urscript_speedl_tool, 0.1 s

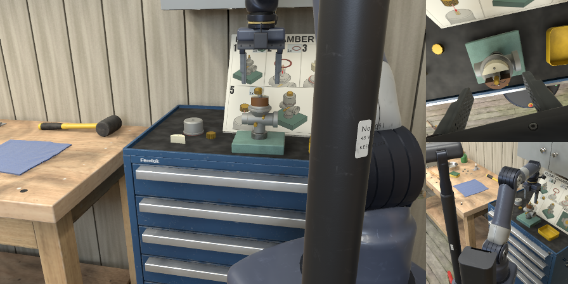R 113 186 969, 0 100 1, 99 0 -13, 70. Base. Camera 366, -1 34 94, 100 2 0

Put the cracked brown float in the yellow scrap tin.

speedl(in_tool([0.000, 0.000, 0.000, 0.00, 0.00, 0.00]), a=5)
rq_move(93)
set_base([0.000, 0.000, 0.00])
